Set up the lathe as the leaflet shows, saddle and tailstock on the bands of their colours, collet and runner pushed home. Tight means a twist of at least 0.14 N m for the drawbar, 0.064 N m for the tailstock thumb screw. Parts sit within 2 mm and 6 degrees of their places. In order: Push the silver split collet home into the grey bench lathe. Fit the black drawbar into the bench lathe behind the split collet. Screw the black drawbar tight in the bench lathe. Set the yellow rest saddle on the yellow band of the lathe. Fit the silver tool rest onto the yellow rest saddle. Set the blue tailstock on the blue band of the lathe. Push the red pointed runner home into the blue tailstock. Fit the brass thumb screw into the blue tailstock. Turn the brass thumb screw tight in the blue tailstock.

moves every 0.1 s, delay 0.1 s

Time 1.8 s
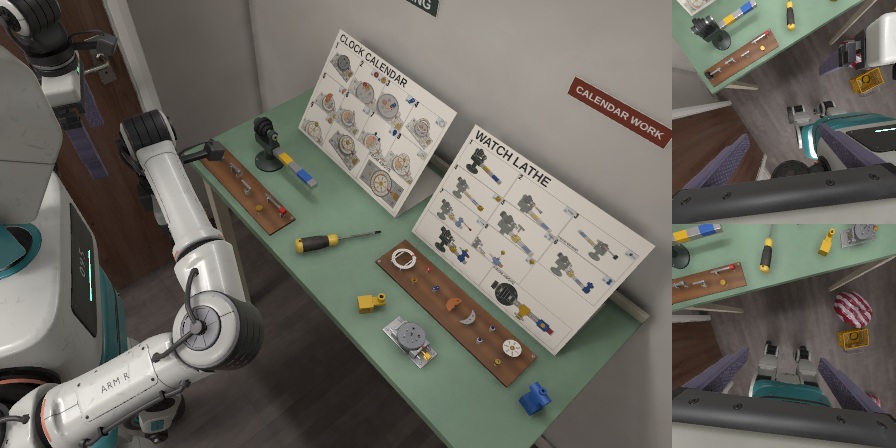C552 R433688384500600500532500405128e465635318 L392661418500600500532500405128e327612453

hold
B503500504
B512500515
B525501531
R502501502 B536501545
L502501502 B545502556
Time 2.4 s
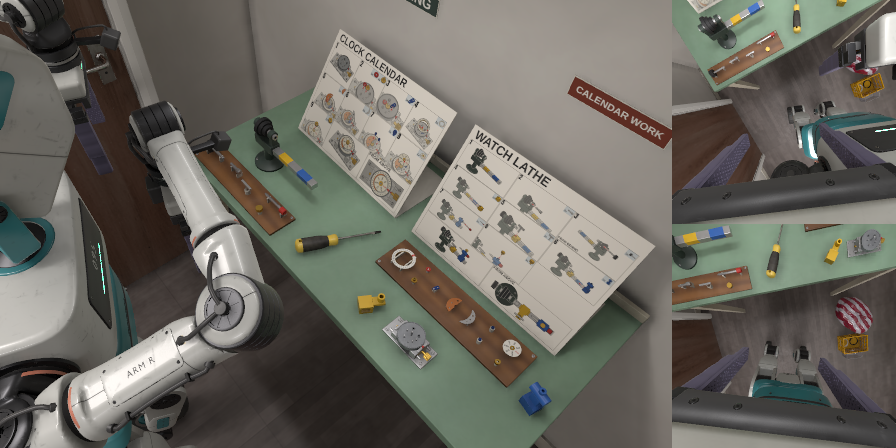C552 R439688393500600500540500408128e476635329 L394661423500600500540500408128e327612452

B552503564
B555504569
B556504570
L499500501 B554503568
B549503562
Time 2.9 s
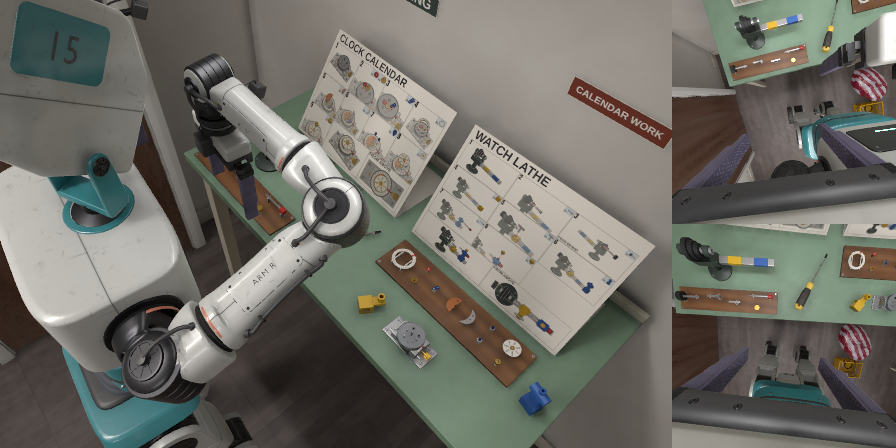C552 R451688423500600500562500421128e504635371 L401661441500600500562500421128e328612452

B542502553
B533502541
B521501528
B509500513
R499499498 L500500498
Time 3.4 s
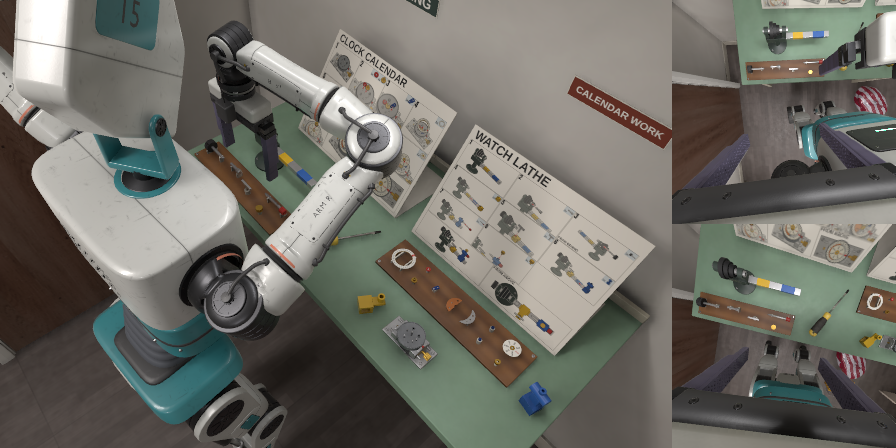C552 R454688440500600500572500431128e513635396 L402661451500600500572500431128e329612451

hold
hold
L500500501
hold
hold
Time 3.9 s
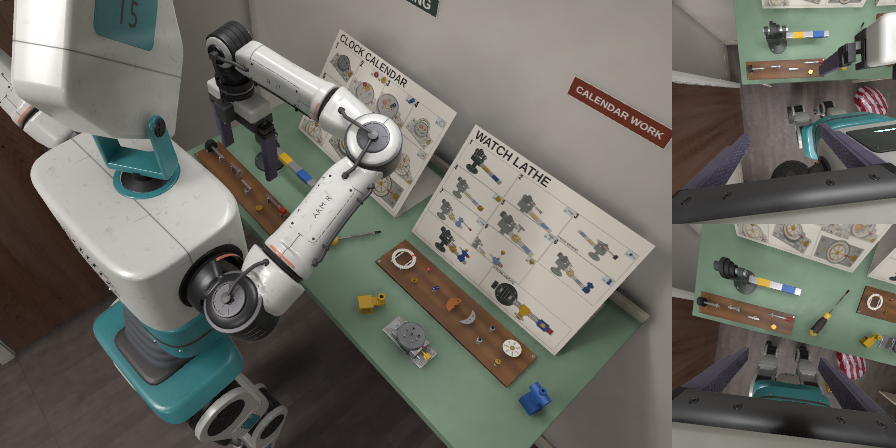C552 R454688439500600500572500431128e513635395 L402661451500600500572500431128e329612451

hold
hold
L500500501500498500500
L499500502500496499500
L498500504500493498500
L498501505499491498500
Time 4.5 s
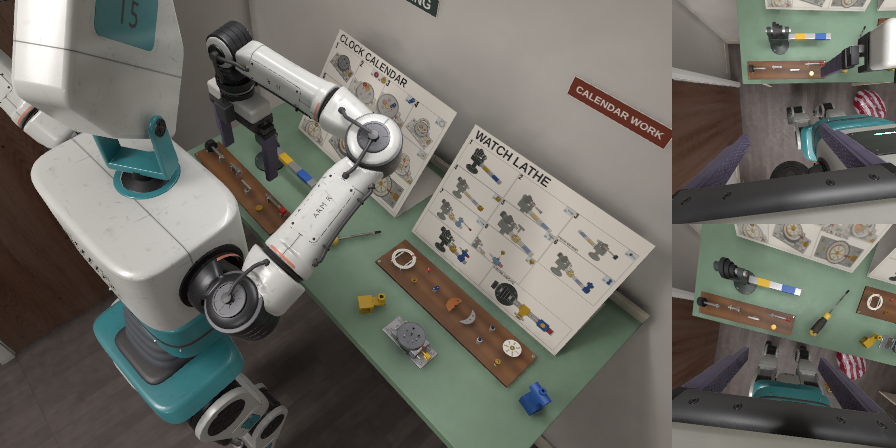C552 R454688439500600500572500431128e513635395 L402661451501600500575499434128e328612451

L498501506499488498500
L498500507499486498500e494507502
L497501507499484497500e493509503
L496501509499481497500e491510502
L495502510498479497500
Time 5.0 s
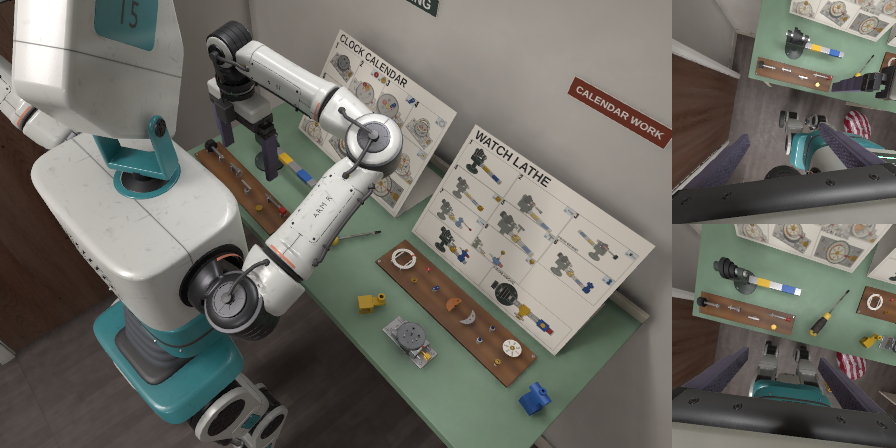C552 R454688439500600500572500431128e513635395 L400662456507600499591493460128e324617452

L495502510497478496500
L495503511496476496500e490515503
L495504512495474496500e490516505
L495505512495473497500e490517505
L496506512494472497500e491517505
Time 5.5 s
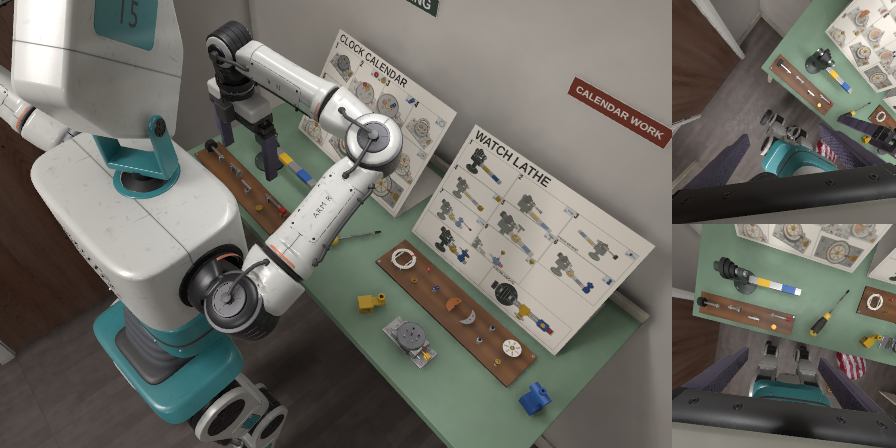C552 R454688439500600500572500431128e513635395 L397663461515599496599485501128e319624453

L496507512493470497500e491519505
L496508512492469497500e491520506
L496510512491469498500e492521507
L498511512490469498500e493521508
L499512511490468499500e495521509
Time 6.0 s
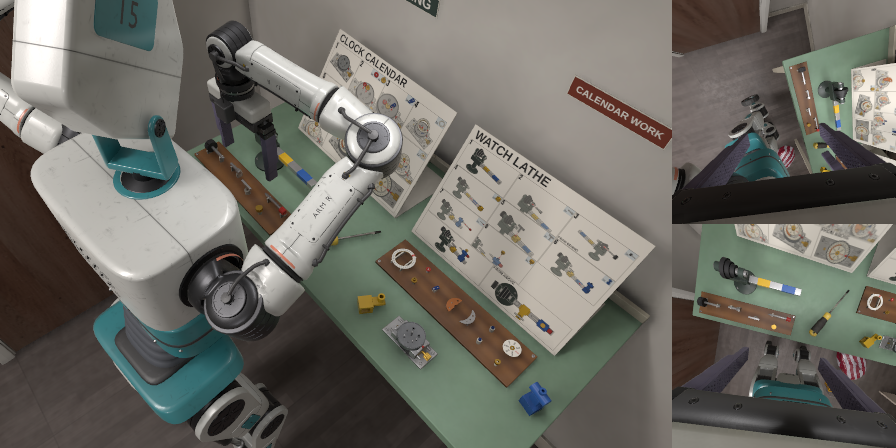C552 R454688439500600500572500431128e513635395 L395668468524597492580485557128e314635456

L500512511489468500500e497521511
L502513510488468500500e498522511
L503514510487468501500e499522512
L504515509486468502500e502521514
L506515508486468503500e504520515
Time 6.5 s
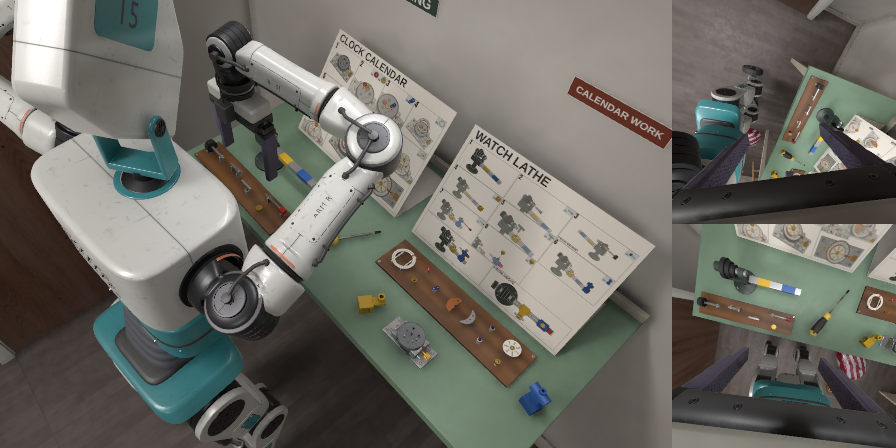C552 R454688439500600500572500431128e513635395 L396676474531594485526507596128e313649464

L508515507487469504500e504520515
L509516506487470505500e507518516
L510516505487470506500e509517517
L511515504487470507500e510515517
L511514504488471508500e511512517
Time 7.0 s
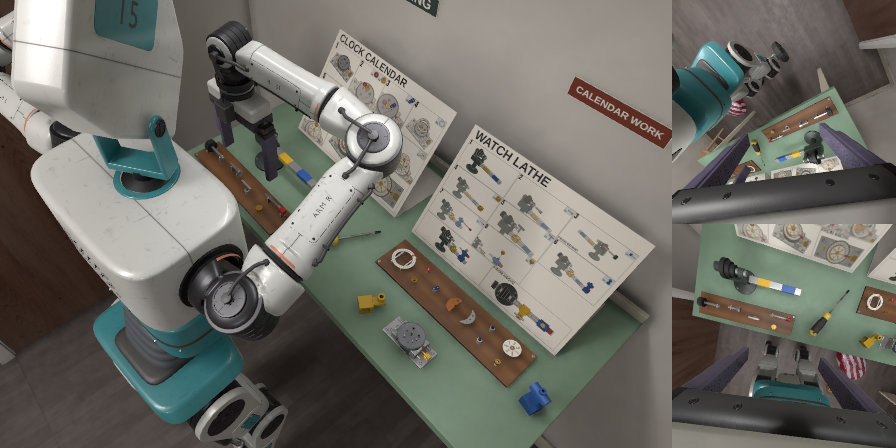C552 R454688439500600500572500431128e513635395 L402684477532592480468531590128e317659473

L512514503489472509500e512510517
L513514502490472509500e513508517
L513514502491472510500e514507516
L512513502492473510500
L511512501493474510500
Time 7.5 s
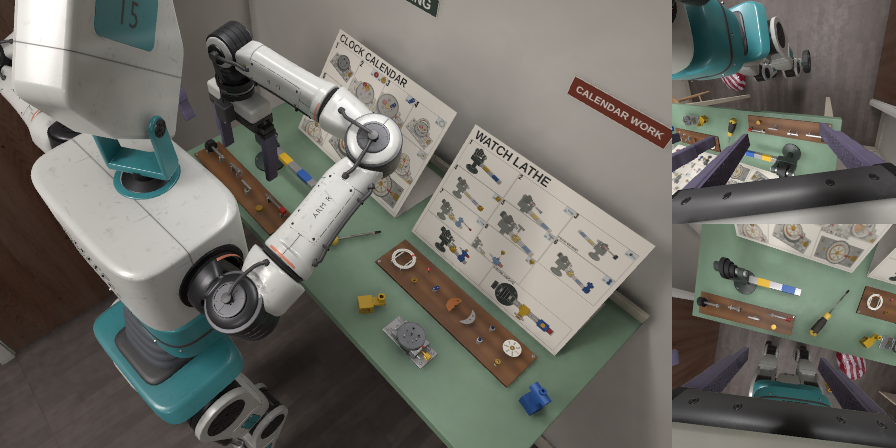C552 R454688439500600500572500431128e513635395 L408691478527594478426535558128e323663480

L511511501495475510500e516502513
Re501498499 L511511502496475510500e515498512
L510510502497475510500e514497510
L509509502498476510500e515496510
L508509502499477509500e514495509
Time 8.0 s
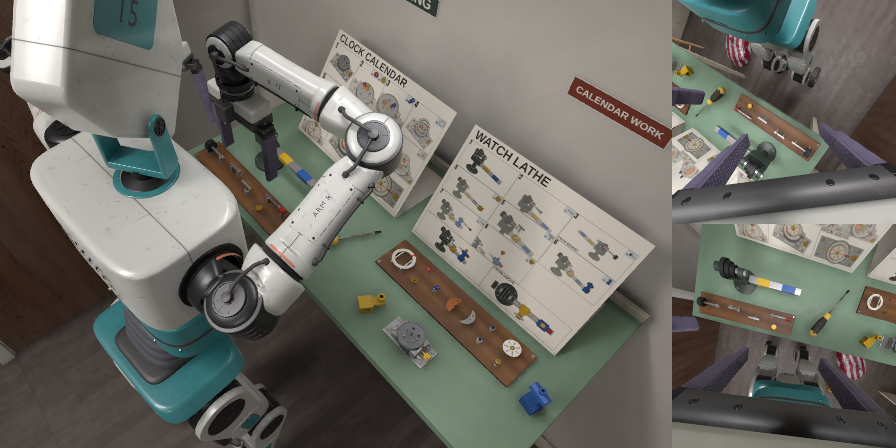C552 R454688439500600500572500431128e513635395 L414698479518597481402520509128e333662489

L507508503500478508500e514495508
L505507503501479508500e513493507
L505506504502480508500e511492507
L505505504503481507500e510491506
L503505504503482506500e510493505
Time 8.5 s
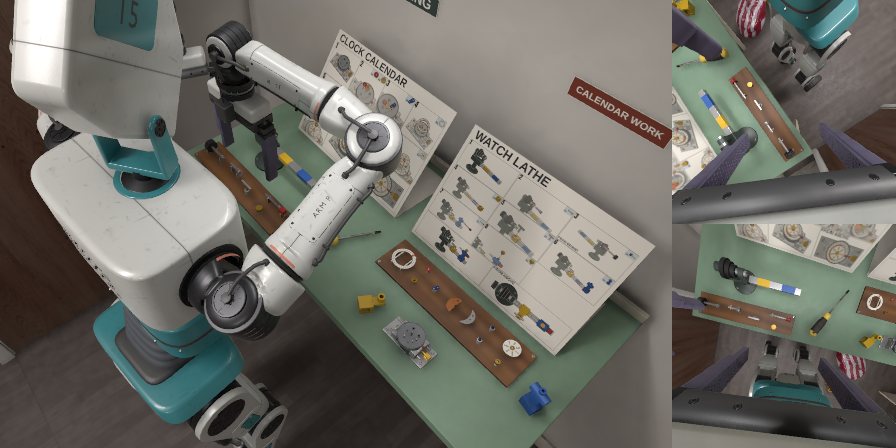C552 R454688439500600500572500431128e513635395 L417702481509599489405505470128e340658493

L503504504503484505500e508493504
L502504503503485504500e508493503
L502503504503486504500e508493503
L501502504503488503500e506494502
L501502503503490502500e505494501
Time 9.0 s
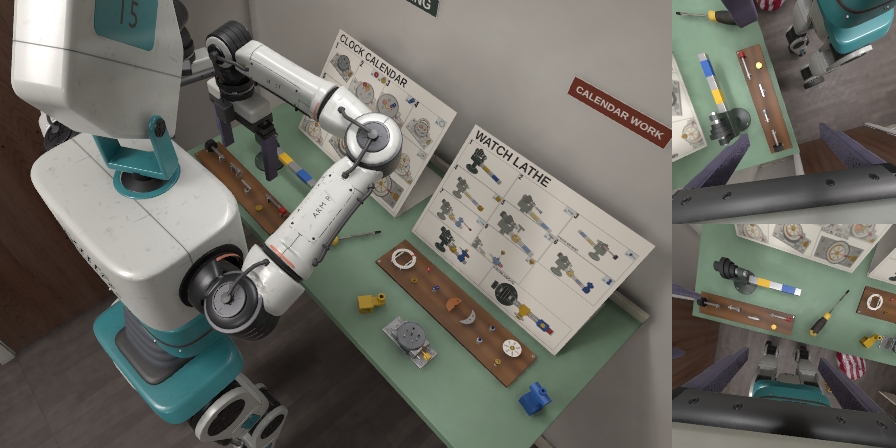C552 R454688439500600500572500431128e513635395 L418704483503600497417500445128e344655495

L501502503502492502500
L500501502502494502500
L500501502501495501500
L500500501501497501500
hold
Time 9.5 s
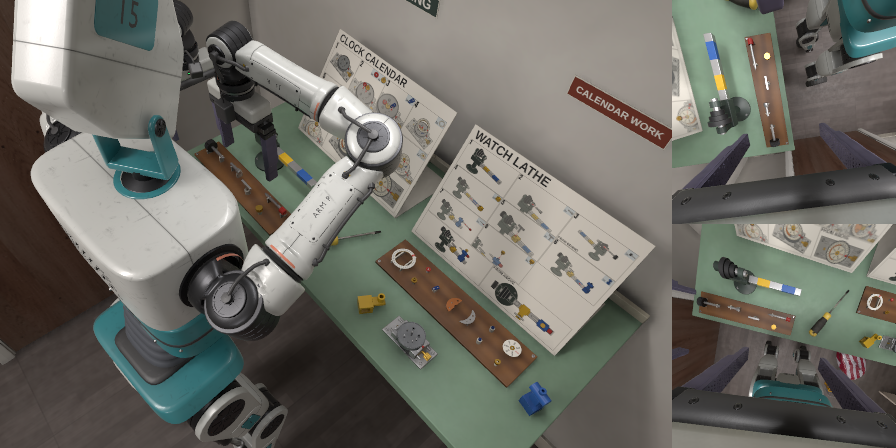C552 R454688439500600500572500431128e513635395 L418704484500600500423500436128e346653495

L500500500500499500500
hold
hold
R508503494500499500460 L508507499500501500460
R517506487500497500460 L517515498500501500460
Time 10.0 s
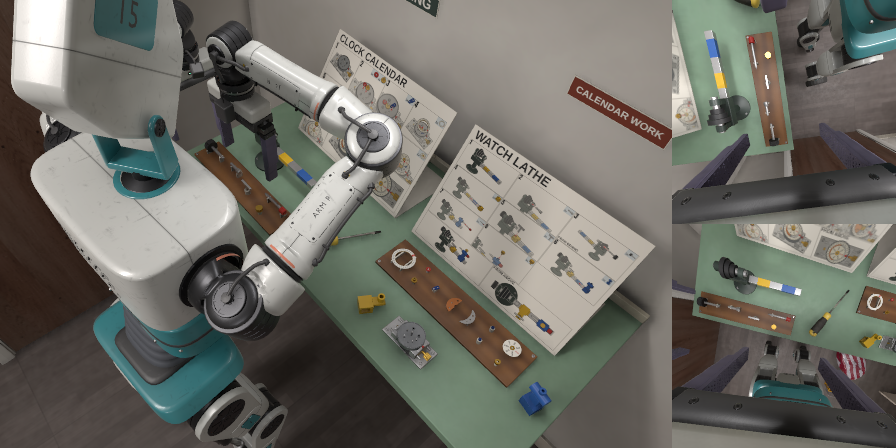C552 R455688439500600500572500431128e513635395 L419705484500600500424500435128e346653495

R527510479500492500460 L525521497500500500460
R533513474500486500500 L528525496e525498509
R537514471500483500460e531512465 L522522496500500499460e521498505
R538514470499483500475e528507459 L512516497500500499460
R537514470499483500500e526512458 L499509499500500499460
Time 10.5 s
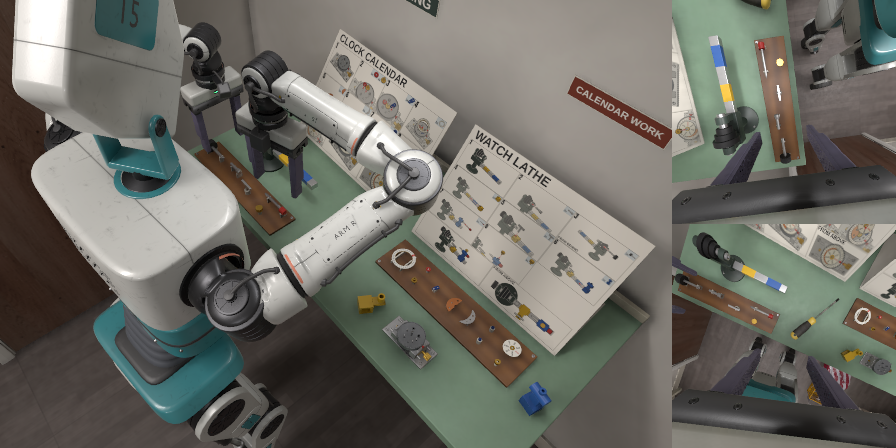C552 R472695426500600501586501448078e528641382 L431716483500600500424500435072e357653499

R538514470499482499500e523518459 L492506500500500500467
R538514470499482499500e520519457 L497513500
R538514470499482499500 L507523499
R539514470499482500500 L516531498
R539514470500482500500 L519533499
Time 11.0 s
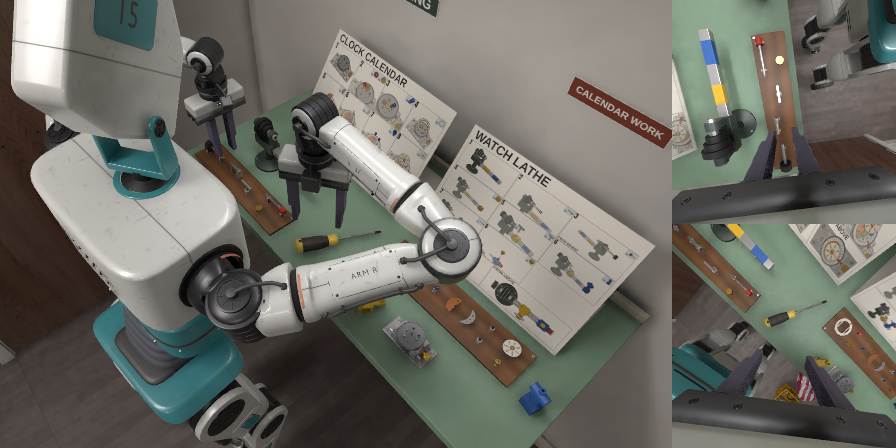C552 R495703408499600500599501484078e541653351 L433727482500600500424500435028e360656501

R538515470500482499500 L515527499
R538514471500483499500 L508518499
R536513472499486499500 L503509500
R533513473499490499500e492507458
R526510479500494499500
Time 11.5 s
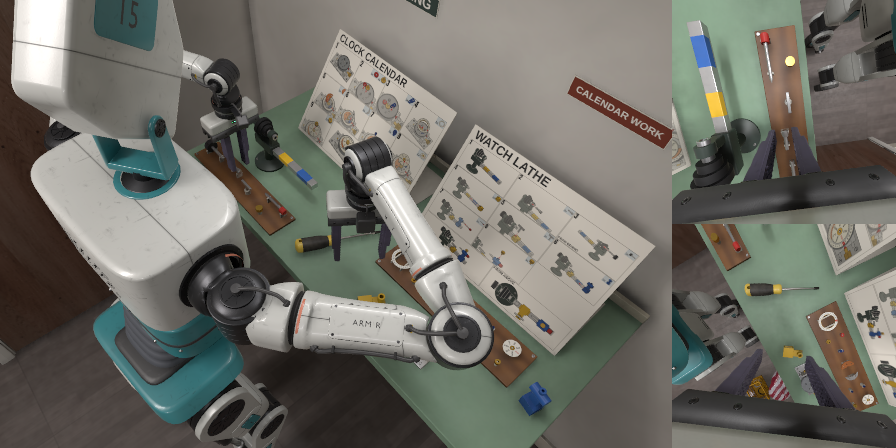C552 R513710394500600500599500510078e542661329 L437736482500600500424500435028e365659502

R518506486
R509503493
hold
R500500500499500500500
hold
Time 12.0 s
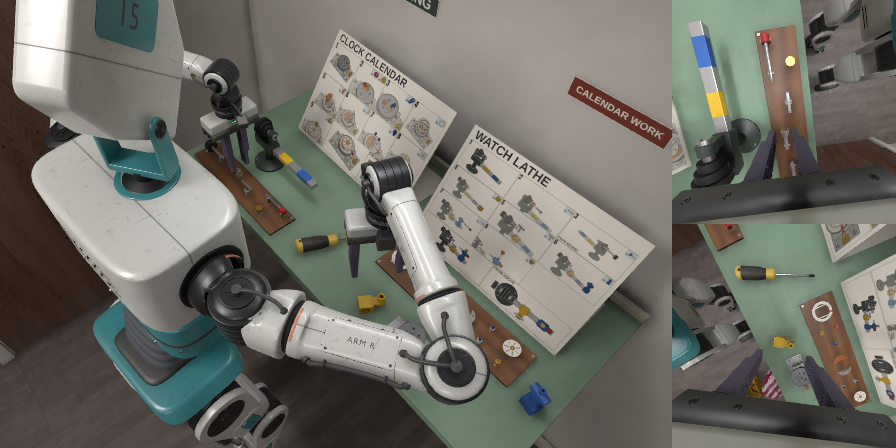C552 R520713388500600501599500513078e539663317 L437735482500600500424500435028e365659502

hold
L500510499
L500519499e503503501
R500500501 L499519500
L499514500
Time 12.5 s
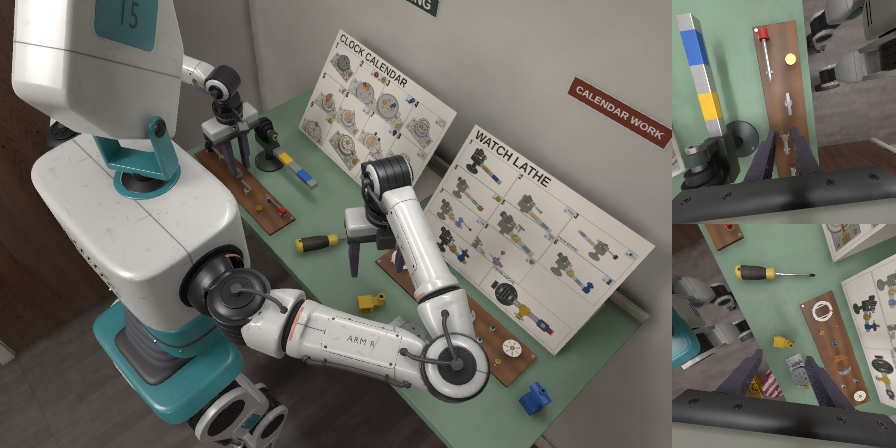C552 R520713388500600500599500513078e539663318 L437741482500600500424500435028e366660502

L500508500
hold
hold
L500500500501501500472
hold
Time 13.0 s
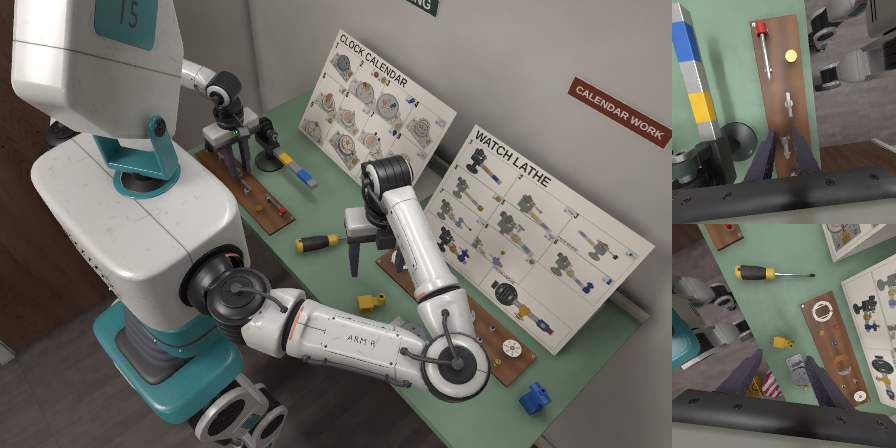C552 R520713389500600500599500513078e539663318 L437744482500600500424500436028e366661503

L500500500500500500500
hold
hold
hold
L500498500
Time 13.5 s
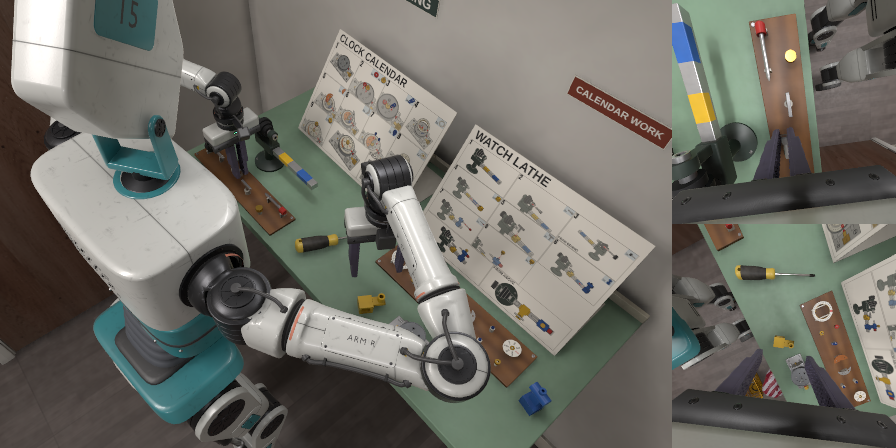C552 R520713389500600500599500513078e539663318 L437744482500600500423500436012e366661503

L501492500
L505486499
L516481498
L528478497
L536477496
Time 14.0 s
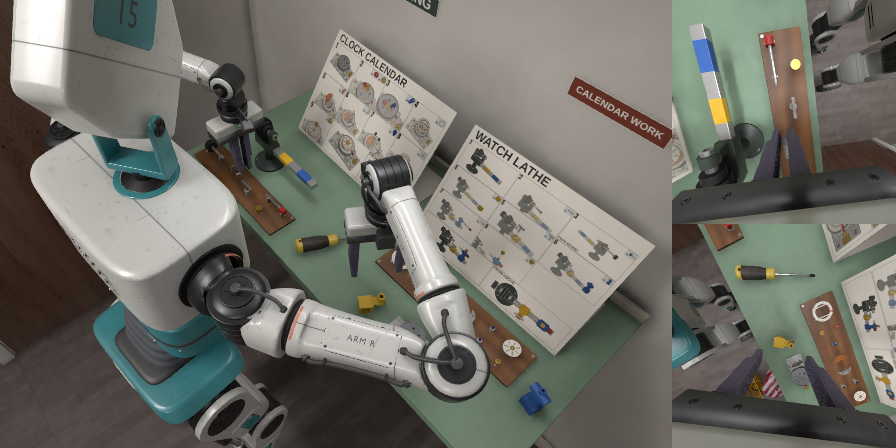C552 R520713389500600500599500513078e539663318 L442737481500600500423500436012e369659503

L541477496
L543478497
L542480498
L536482500
L528486502
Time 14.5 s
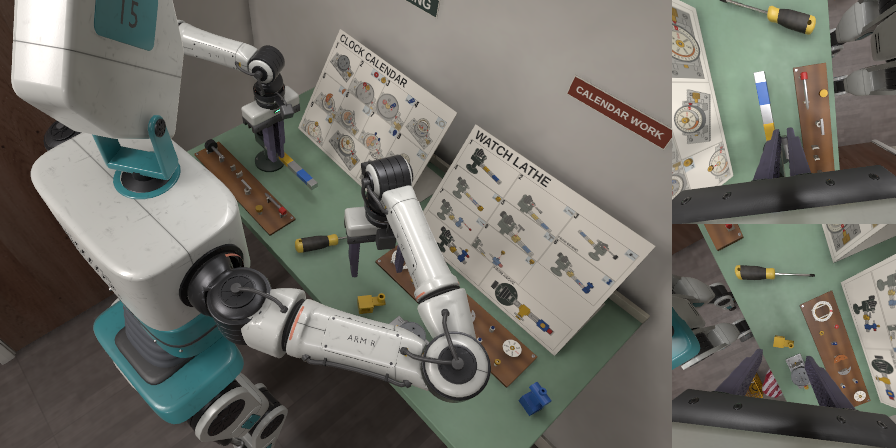C552 R520713389500600500599500513078e539663318 L464725480499600500423499436012e391654502

L515491505
L504496507
L499498506
hold
L500500500
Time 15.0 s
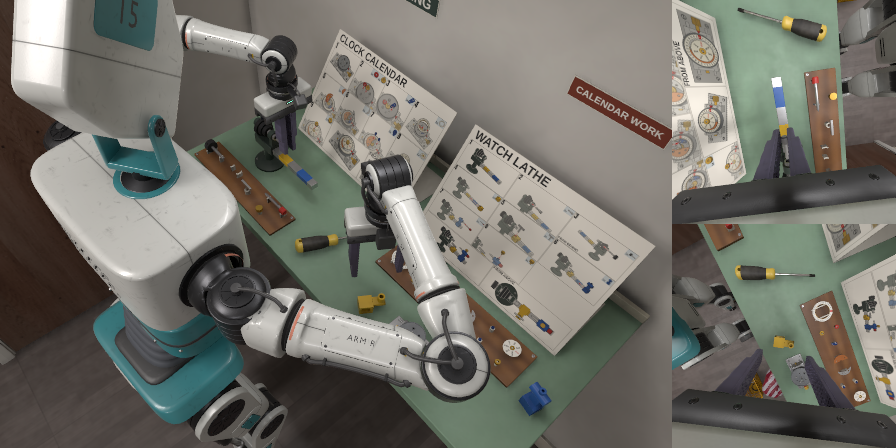C552 R520713389500600500599500513078e539663318 L469721482500600500423500436012e397652500

hold
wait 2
L499500501
hold
L498500502
L497500504
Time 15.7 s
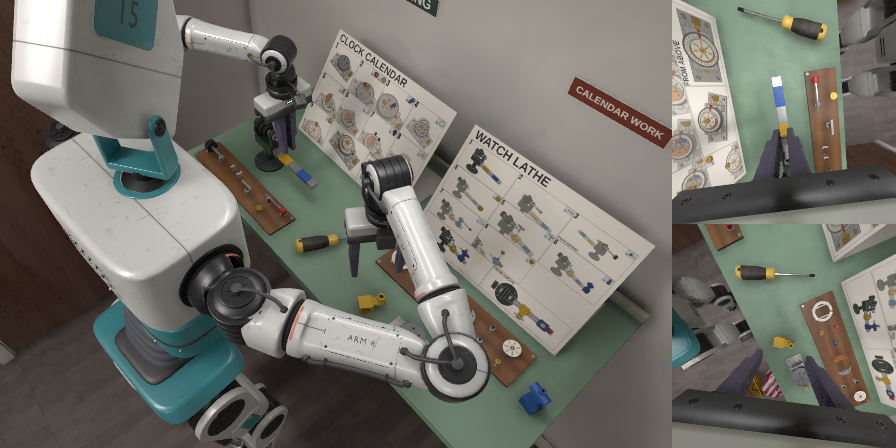C552 R520713389500600500599500513078e539663318 L469721482500600500423500436012e396652500

L496500504
L497500504
L497500504
L497500504
L496500504
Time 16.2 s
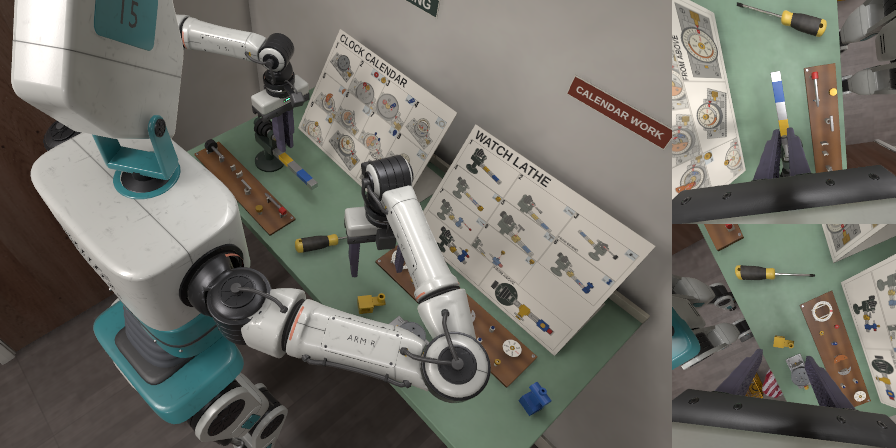C552 R520713389500600500599500513078e539663318 L467721485500600500423500436012e394652501

L496500504
L497500504e496496500
L497500504
L497500504
L497500503
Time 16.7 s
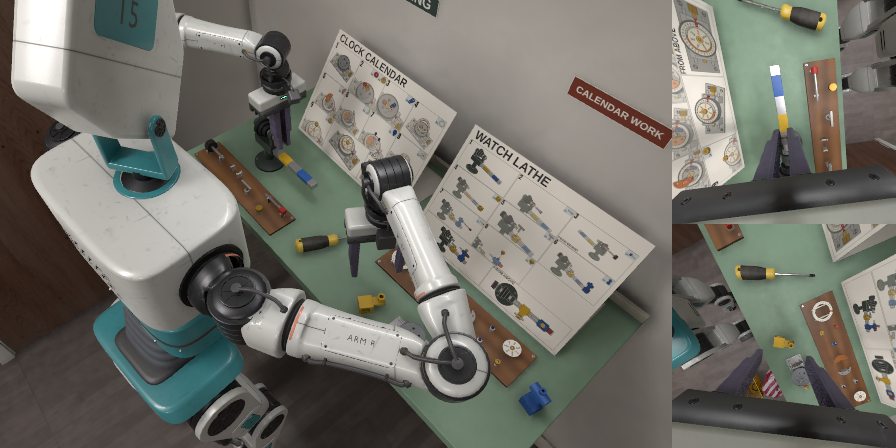C552 R520713389500600500599500513078e539663318 L466721487500600500423500436012e392652501

L497500504
L497500504
L497500504
L496500504
L497500503
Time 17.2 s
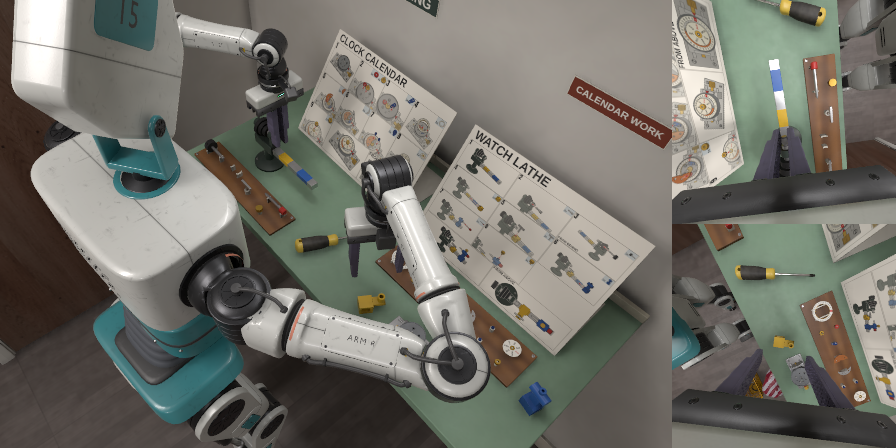C552 R520713389500600500599500513078e539663318 L464722489500600500423500436012e390652502

hold
hold
L500500500500500500500
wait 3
L499500501500500500513
hold
hold
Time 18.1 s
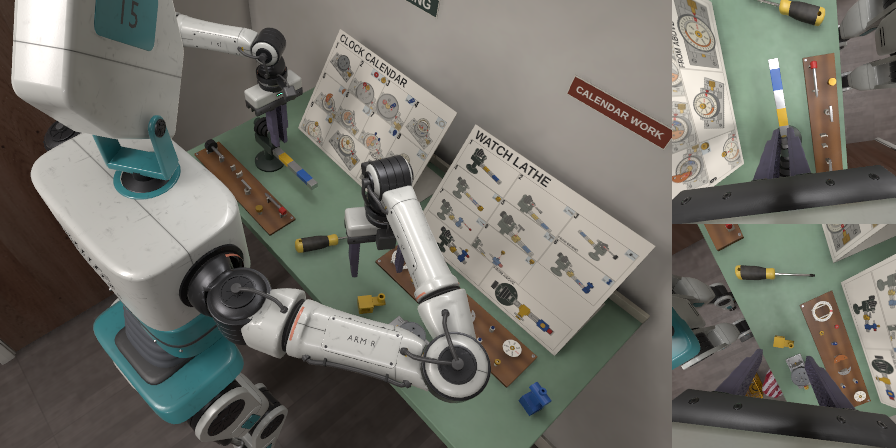C552 R520713388500600500599500513078e539663318 L464721489501600499423500436012e389652502

hold
hold
hold
L500499499500500500521
L499493500
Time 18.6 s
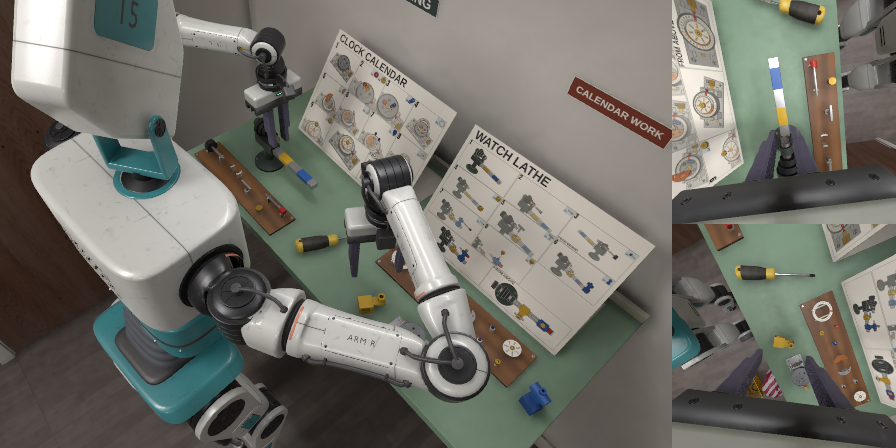C552 R520713389500600500599500513078e539663318 L463721489501600500423500436046e389652502

L497485501
L489481505501499500500
L479481508
L467485512
L458491515
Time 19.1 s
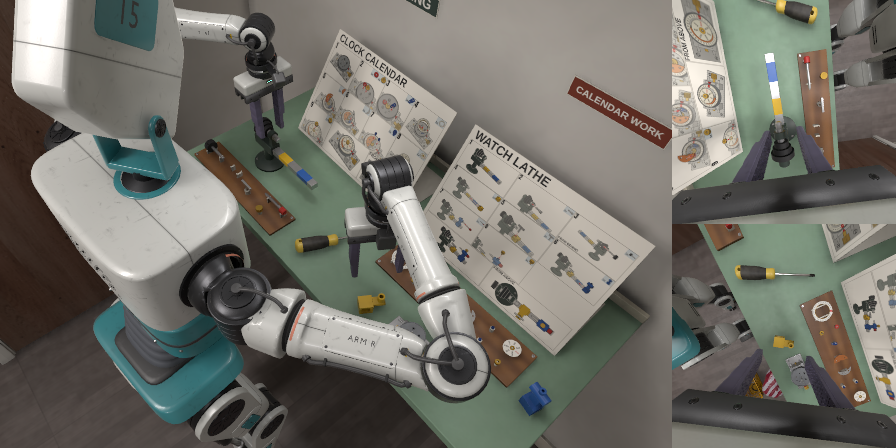C552 R520713388500600500599500513078e539663318 L457713492501600501424501435046e384649502

L454498516
L454504517
L455510517
L456515516
L459522514
